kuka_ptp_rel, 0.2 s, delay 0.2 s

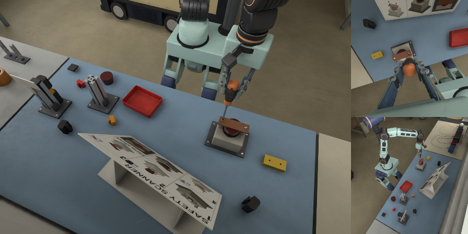R joints -15 10 21 97 -4 73 -140, 397 242 1096, 0 0 -100, -6 -100 0, 31. Torso joints 323. Base. Camera 828 237 1573, -49 -20 -84, -37 93 0

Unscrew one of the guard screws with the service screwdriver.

PTP_REL {A1 -1.98, A2 -0.20, A3 -1.83, A4 -0.06, A5 0.08, A6 0.17, A7 22.23}
GRIP(0.0)
